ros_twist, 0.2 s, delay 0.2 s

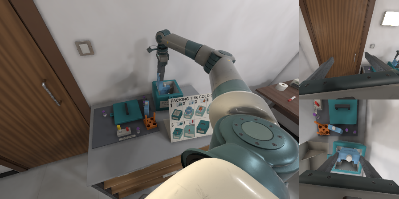R 631 -582 1101, 0 0 -100, 85 -52 0, 87. L 436 472 1554, 89 -36 -27, -32 -93 20, 128. Base. Head -40 44. Camera 118 -53 1569, 55 -46 -70, -64 -77 0

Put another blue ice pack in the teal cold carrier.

right_twist: {linear: {x: 0.002, y: 0.001, z: -0.130}, angular: {x: 0.00, y: 0.00, z: 0.00}}
right_gripper: {position: 0.077}
left_twist: {linear: {x: 0.000, y: 0.000, z: 0.000}, angular: {x: 0.00, y: 0.00, z: 0.00}}
left_gripper: {position: 0.128}
cmd_vel: {linear: {x: 0.000, y: 0.000}, angular: {z: 0.00}}
head: {pan: 0.00, tilt: 0.00}
